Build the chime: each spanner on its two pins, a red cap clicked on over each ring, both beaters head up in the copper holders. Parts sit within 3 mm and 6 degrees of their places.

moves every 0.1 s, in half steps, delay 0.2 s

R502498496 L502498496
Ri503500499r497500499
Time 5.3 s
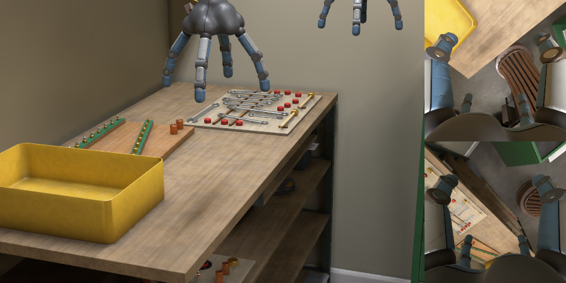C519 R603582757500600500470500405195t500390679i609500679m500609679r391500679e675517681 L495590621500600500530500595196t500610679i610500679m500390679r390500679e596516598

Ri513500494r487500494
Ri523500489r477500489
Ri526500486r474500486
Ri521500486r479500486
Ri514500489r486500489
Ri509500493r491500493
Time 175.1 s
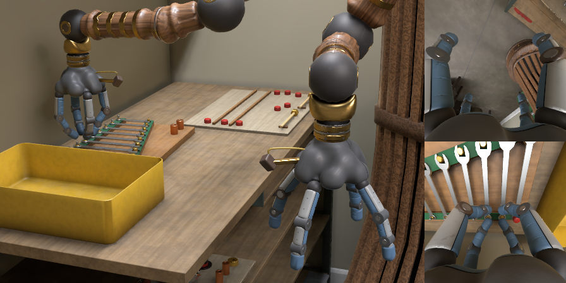C519 R410639702499600500410499456029t500475679i523500678m500524679r477499679e501554653 L541637527500600500421500561196t500610679i610500679m500390679r390500679e569568628

R584492575e533532514
R584492575r499501501e533530518
R584492573e531530520
R584492573500502498500e529528522
R584494573e527526525
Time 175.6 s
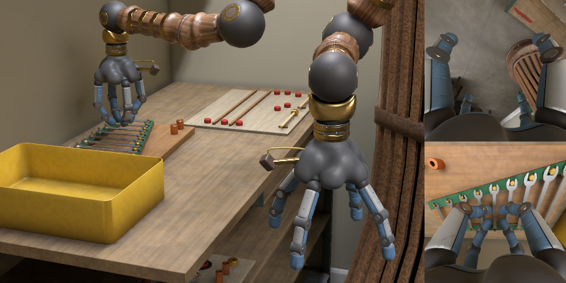C519 R433637723499600500410499457030t500475679i525500678m500524679r475500679e513564655 L541637527500600500421500561196t500610679i610500679m500390679r390500679e569568628

R584496573e527524527
R584498575e524524529
R584498575500502498500e522524531
R584496575e522522533
R584498573500502500500e522522535
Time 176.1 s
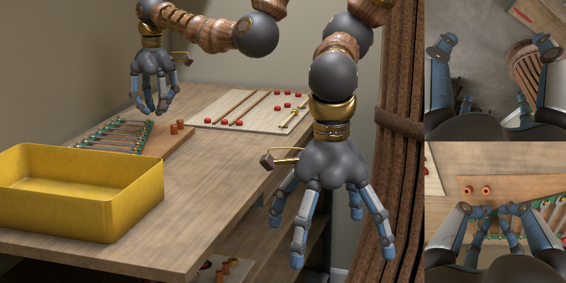C519 R456636744500600500409500458030t500475679i525500678m500524679r475500679e522571662 L541637527500600500421500561196t500610679i610500679m500390679r390500679e569568628

R584498573e520520537
R584498573e520520541
R582498572e520518545
R584498573500502498500e520518547
R584498575e521518549
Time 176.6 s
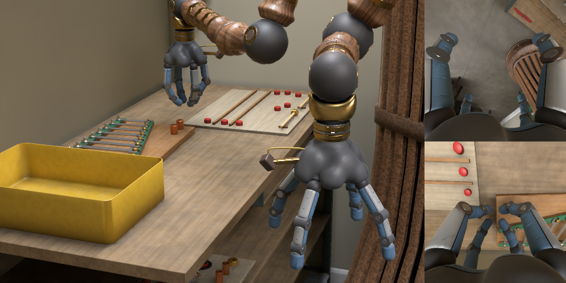C519 R478636764500600500409500459030t500475679i525500678m500524679r475500679e528578672 L541637527500600500421500561196t500610679i610500679m500390679r390500679e568568627

R584498575500502500500
R584498573
R584498573502502500500
R582500570e529512554
R581500568
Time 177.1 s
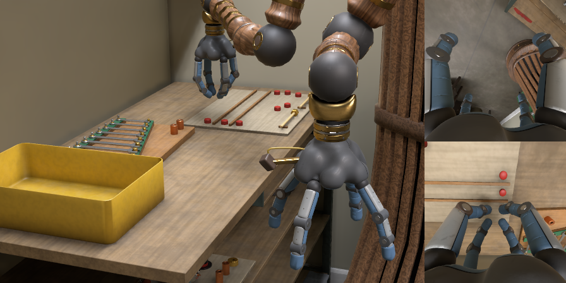C519 R501636785500600500408500460030t500475679i525500678m500524679r475500679e535583687 L541637527500600500421500561196t500610679i610500679m500390679r390500679e568568627

R569500560e543512556
R559502551e526506543
R554502545502502502500e485496527
R552502547e453486524
R555502551502502500500e438480531
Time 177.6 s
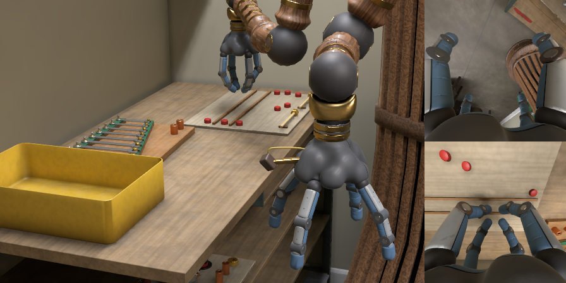C519 R520637802500600500408500461030t500475679i525500678m500524679r475500679e544586702 L541636528500600500421500561196t500610679i610500679m500390679r390500679e568568627

R559504551e434476541
R563506555e433472549
R567506560e437466561
R571506562502502498500e454468570
R571508562e484478571
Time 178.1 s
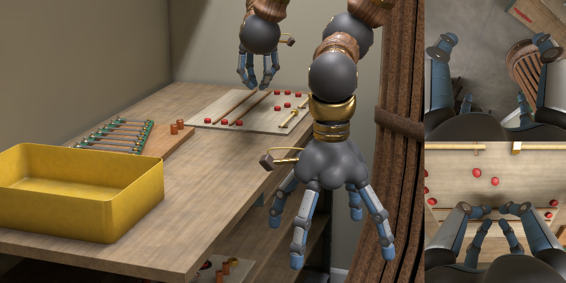C519 R536639817499600499408499462030t500475679i525500678m500524679r475500679e528580713 L541637527500600501421500561196t500610679i610500679m500390679r390500679e568568627

R573510562e504484570
R575512564e512482573
R573512564e516478577
R575512566502502500500e520476579
R573512566e526474577
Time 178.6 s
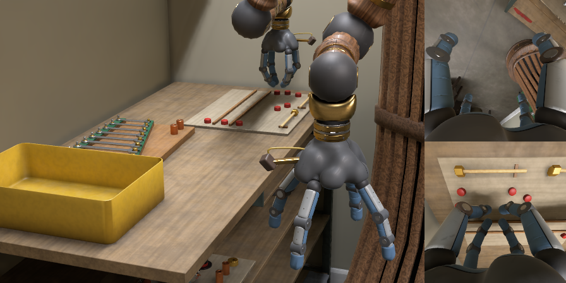C519 R556642835500600499407499462030t500475679i525500678m500524679r475500679e524573734 L541637527500600501421500561196t500610679i610500679m500390679r390500679e568568627

R561514555e527478563
R546516542e522482547
R529518526
R513516511502502498500
R504508502
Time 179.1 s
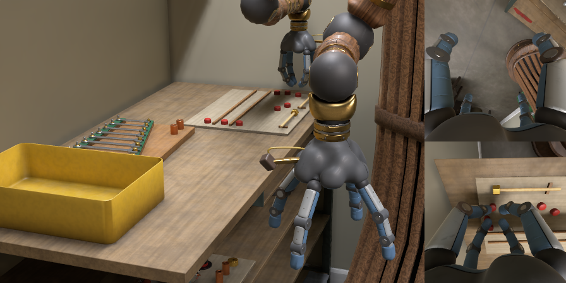C519 R572646850499600499407499463030t500475679i525500678m500524679r475500679e531566755 L541636528500600500421500561196t500610679i610500679m500390679r390500679e568568627

hold
hold
R502500500
R502500500
hold
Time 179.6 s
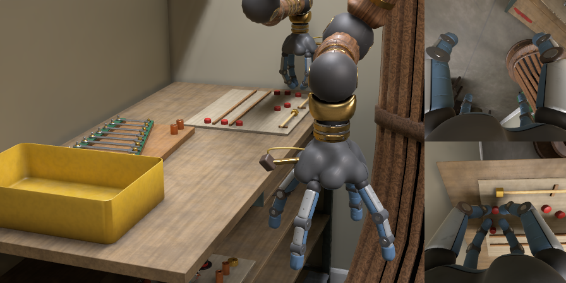C519 R573648851500600500407500464030t500475679i525500678m500524679r475500679e532566756 L541637527500600500421500561196t500610679i610500679m500390679r390500679e568568627

hold
hold
R500516500502508500500
R500532500502516500500
R500532498500512502500
R502522498
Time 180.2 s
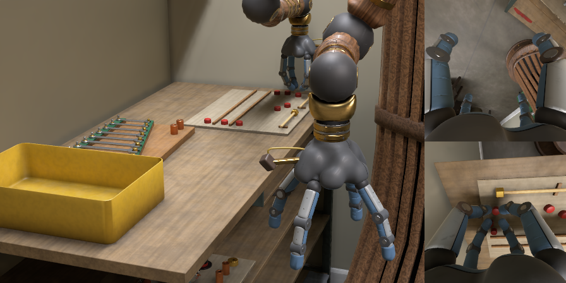C519 R573651851500600500405500468030t500475679i525500678m500524679r475500679e532566756 L541637527500600500421500561196t500610679i610500679m500390679r390500679e568568627

R502510498500502500500
hold
hold
hold
R502502500t500503500i498500501m500498500r504500500
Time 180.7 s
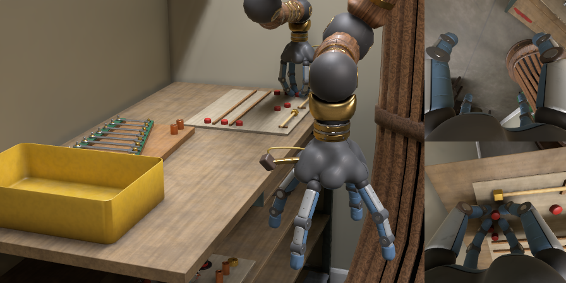C519 R573655851500600500404500472030t500475679i525500678m500524679r475500679e533566756 L541637527500600500421500561196t500610679i610500679m500390679r390500679e568568627

R504504500t500505500i496500501m500495500r506500500
Rt500505500r506500499
Rt500505500i494500500m500495500r507499499
R502502496t500505500i494500499m500495500r507499499
Rt500501500i497500500m500499500
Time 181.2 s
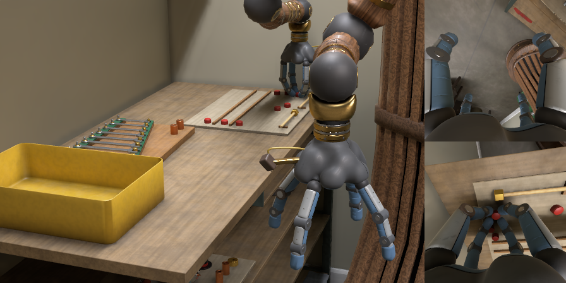C519 R573655851500600500404500472021t500480679i522500679m500521679r480501679e533566756 L541637527500600500421500561196t500610679i610500679m500390679r390500679e568568627

Rt500503498i495500498m500496498r504500498
Rt500506496i491500495m500491495r508500495
Rt500507496i490501494m500490495r509500494
Rm500491495
R500498500
R496478496r508500496
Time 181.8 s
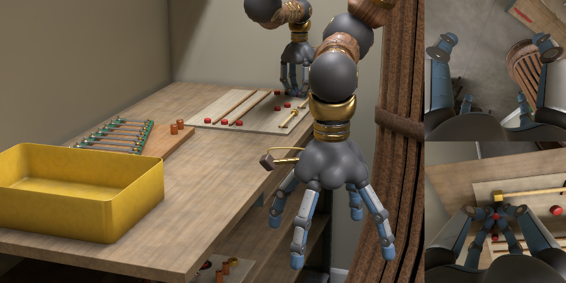C519 R573655851500600500404500472017t500482679i519500679m500519679r483500679e533566756 L541637527500600500421500561196t500610679i610500679m500390679r390500679e568568627

R489458487e479500485
R466458464500498500500e466510458
R441468445e464522432
R429474434500498500500e468526420
R425476432e472522420
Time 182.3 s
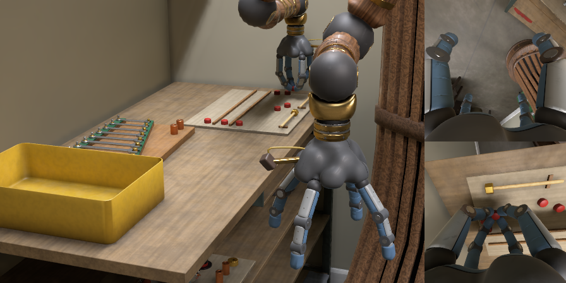C519 R567648846500600501404500471017t500482679i519500679m500519679r483500679e529568751 L541636528500600500421500561196t500610679i610500679m500390679r390500679e568568627

R427478432498498502500
R427478434498496502500e496524424
R429480436
R429480436496498502500
R429480434496498502500e491510437
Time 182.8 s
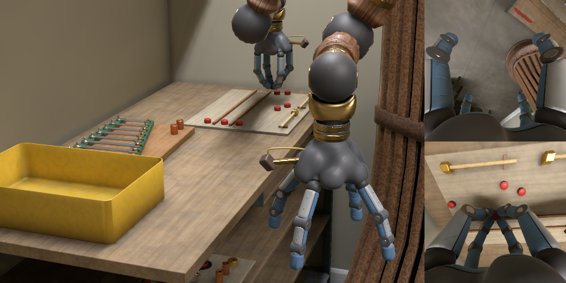C519 R546642828500600502405501469017t500482679i519500679m500519679r483500679e524575727 L541637527500600500421500561196t500610679i610500679m500390679r390500679e568568627

R429482434i491499496e473498439
R427486434498498500500e465492438
R422488430e469492434
R422488428496496500500e475492435
R420490428e475488435
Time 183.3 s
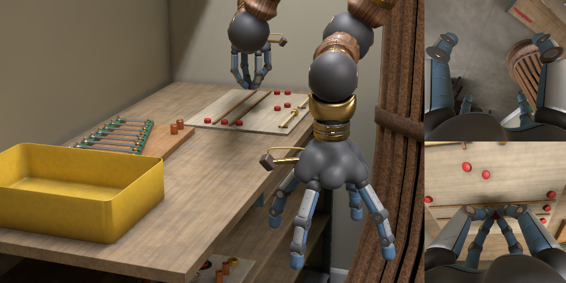C519 R526637810500600502405501468017t500482679i519499679m500518679r483500679e520577707 L541637527500600500421500561196t500610679i610500679m500390679r390500679e568568627

R420494428498498502500e475484435
R420496428e475482435
R422496428498498500500e477480437
R422498428498496500500e479478439
R422498430e481478443
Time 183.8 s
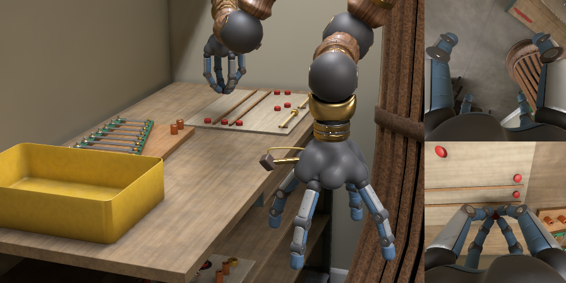C519 R504635790500600501406500466017t500482679i519499679m500518678r483500679e514574688 L541637527500600500421500561196t500610679i610500679m500390679r390500679e568568627

R422498430498498500500e483478445
R422498428e485476447
R424498428498498500500e487476449
R422498430498496500500e487476451
R422498430e486474455
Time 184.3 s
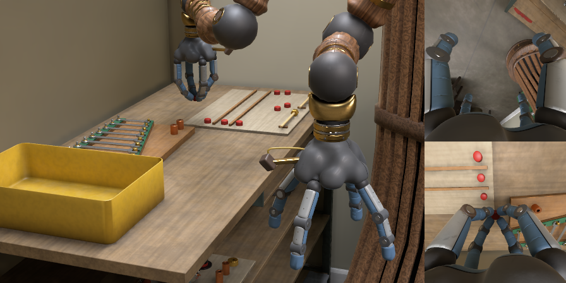C519 R481635770500600500407500464017t500482679i519499679m500518678r483500679e510568671 L541637527500600500421500561196t500610679i610500679m500390679r390500679e568568627

R424498430500498500500e488474457
R422498430e490474459
R422500430500498502500e488476463
R424500430500496502500e488476467
R422500428e485476473
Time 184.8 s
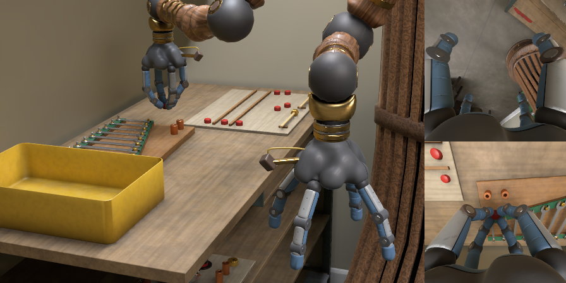C519 R459635751500600500408500462017t500482679i519499679m500518678r483500679e507561659 L541637527500600500421500561196t500610679i610500679m500390679r390500679e569568627

R422502428500498500500e485474477
R422502430500498500500e483474481
R424502430500498502500e483476485
R424504430500498502500i491501495r509499495e481476487
R424506430500496502500e478476493
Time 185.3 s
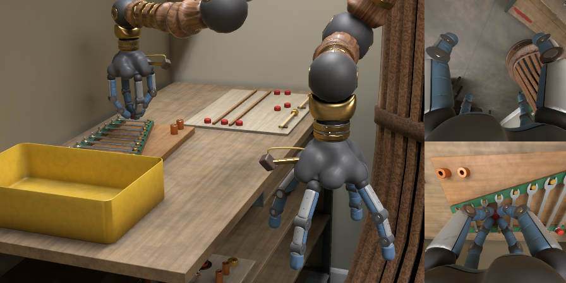C519 R436637731501600500409501459017t500482679i519499679m500518678r483500679e503554652 L541637527500600500421500561196t500610679i610500679m500390679r390500679e569568628

R424504430e474474497
R424504430500498502500e472474501
R426504430e472474505
R429504434500498502500e469476510
R435504441e469478514
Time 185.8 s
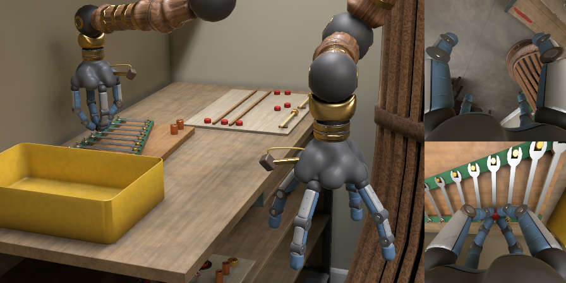C519 R414639712501600500410501457017t500482679i519500679m500518678r483500678e496547650 L541637527500600500421500561196t500610679i610500679m500390679r390500679e569568628

R448508451500498502500e473482517
R464508464500498502500
R481510479
R493510490
R500504496
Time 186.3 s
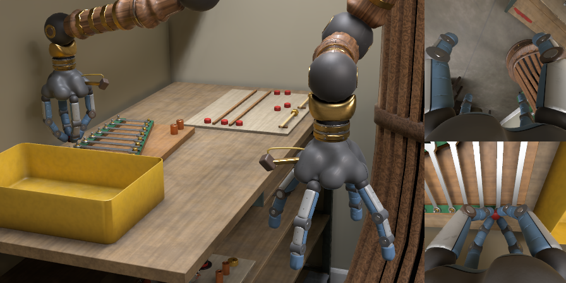C519 R399642698501600501410501456017t500482679i519500679m500518678r483500678e489542653 L541637527500600500421500561196t500610679i610500679m500390679r390500679e569568628

hold
hold
hold
hold
Ri491499496r508500496
hold
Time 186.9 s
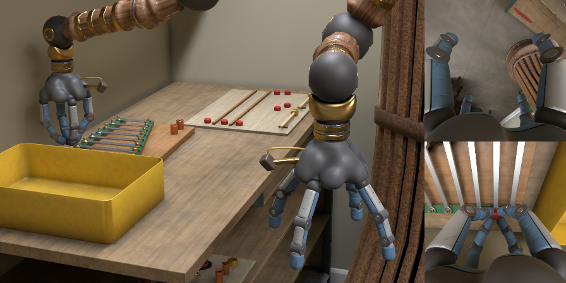C519 R398643698500600500410500456017t500482679i519500679m500518678r483500678e489542654 L541637527500600500421500561196t500610679i610500679m500390679r390500679e569568628

hold
R500504500
R498510500
R500512502
R502508500
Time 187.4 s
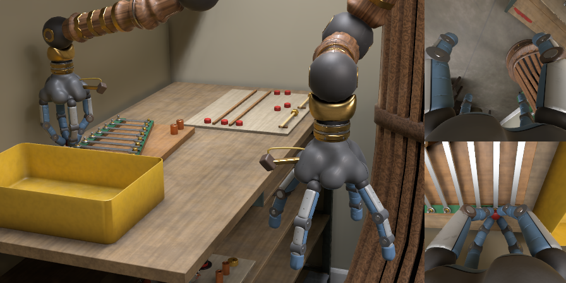C519 R398644698500600500410500456017t500482679i519499679m500518678r483500679e489542655 L541637527500600500421500561196t500610679i610500679m500390679r390500679e569568628

R504504498
hold
hold
hold
R502506500t500510495i485500492m500486493r514500492
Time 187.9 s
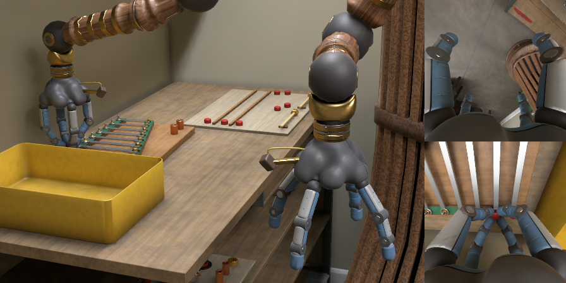C519 R398646698500600500410500456017t500482679i519499679m500518678r483500679e488543656 L541637527500600500421500561196t500610679i610500679m500390679r390500679e569568628

R502516500t500515491i478500486m500479487r522500486
R504522500t500516491i477500486m500478487
R504528500
R504528500m500478487
R504522500
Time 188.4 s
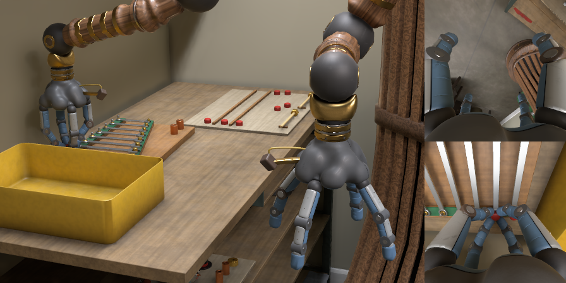C519 R398648698500600500410500456015t500483678i518499678m500518678r484501678e488543658 L542637527500600500421500561196t500610679i610500679m500390679r390500679e569568628

R504508500
R504492500
R504492500
R504494500
hold
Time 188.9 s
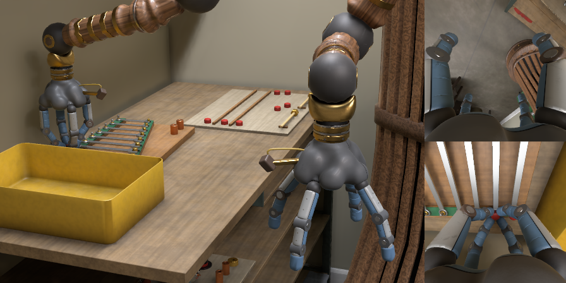C519 R398647698500600500410500456015t500482679i518499678m501517678r484500678e488543657 L541637527500600500421500561196t500610679i610500679m500390679r390500679e568568627

hold
R504494500t500512493i482501490m499484491r516500491
Rt500504498i494500497m500494497r506500497
Rt500499500i501500500m500500499r499500500
R504490500t500498500m500501500r499500500
R510474505i501500499m500501499r498500499e497488490
R521458513t500498499i502500499m500502499r498500499
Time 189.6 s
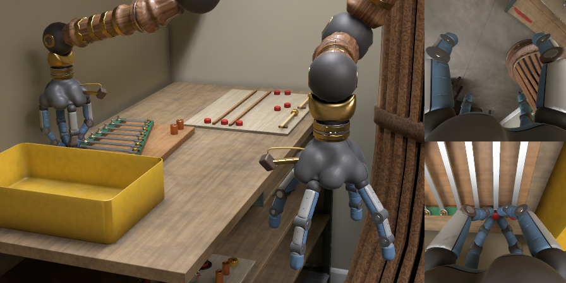C519 R398647698500600500410500456018t500482679i520500679m501519679r482501678e489544657 L541637527500600500421500561196t500610679i610500679m500390679r390500679e569568628

R548466533t500495500i504500500m500504500r495500500
R575482552r495499501
R589490561500502500500i503500501m499503501e533528484
R591492563r497499501e531524488
R591492565500502498500e528524493
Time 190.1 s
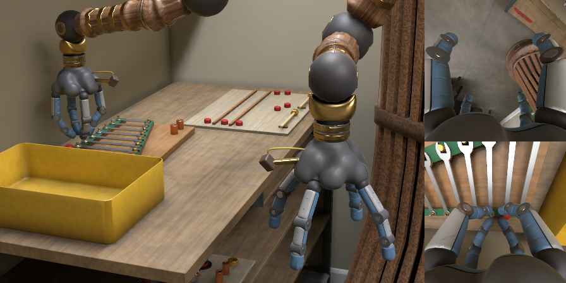C519 R407640705499600500410500456026t500477678i523500678m501523678r478501678e494545651 L541637527500600500421500561196t500610679i610500679m500390679r390500679e569568628

R591492565e528526499
R589492563e526526503
R591492563500502498500e526524507
R591492563e523524511
R591494563500502498500e521526515
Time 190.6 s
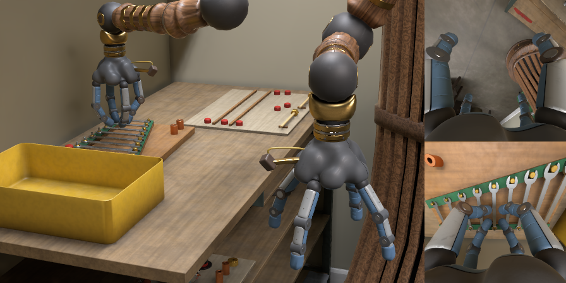C519 R432638723499600500410499457028t500476679i524500679m500524678r476500678e504553648 L541637527500600500421500561196t500610679i610500679m500390679r390500679e569568628

R589496563e519526517
R589494563e517524521
R589494563500502500500e517524523
R591498563e517526527
R591498563500502498500e514526531
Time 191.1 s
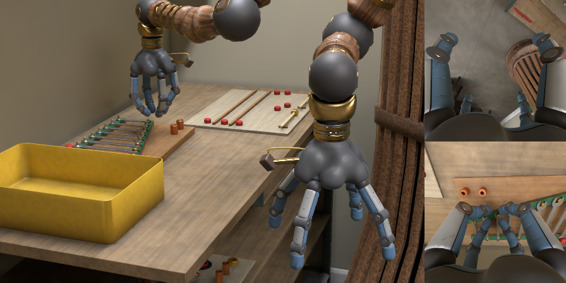C519 R456637741500600500409500458028t500476679i524500679m500524678r476500678e510560652 L541637527500600500421500561196t500610679i610500679m500390679r390500679e569568628

R591498563e514524535
R589500563e514524537
R589500563500502500500e516526541
R591502563e518528543
R589502563500502500500e518526547
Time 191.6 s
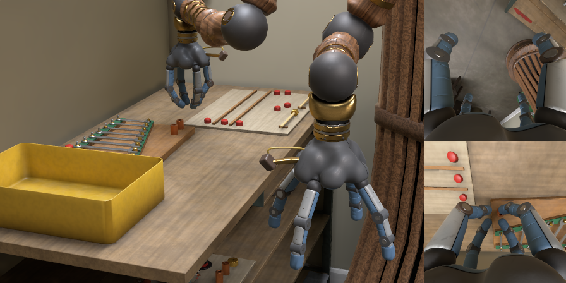C519 R480636758500600500409500459028t500476679i524500679m500524678r476500678e515567660 L541637527500600500421500561196t500610679i610500679m500390679r390500679e568568628

R589504563e519526549
R589506563e523526551
R591508563500502500500e527526554
R591508563e531526556
R589510563e535526556
